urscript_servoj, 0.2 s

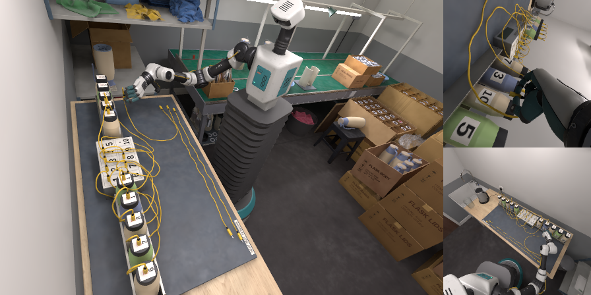R joints 16 38 101 53 -42 -89, 614 -405 183, 86 -36 -37, 39 92 0, 0, tips 18 35 107, 20 56 108, 7 45 62, -10 43 56, -22 42 51. Torso joints 427. Base. Camera 1057 518 870, -61 -39 -68, -68 70 21
servoj([0.2871, 0.6679, 1.7560, 0.9318, -0.7415, -1.5518])
rq_move(254)
set_thumb([0.018, 0.035, 0.107])
set_index([0.020, 0.056, 0.108])
set_middle([0.007, 0.045, 0.062])
set_ring([-0.010, 0.043, 0.056])
set_little([-0.022, 0.042, 0.051])
set_torso([0.427])
set_base([0.000, 0.000, 0.0000])

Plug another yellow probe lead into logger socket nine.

servoj([0.2905, 0.6627, 1.7551, 0.9275, -0.7450, -1.5524])
rq_move(255)
set_thumb([0.018, 0.040, 0.104])
set_index([0.021, 0.049, 0.104])
set_ring([-0.011, 0.043, 0.055])
set_little([-0.021, 0.041, 0.052])
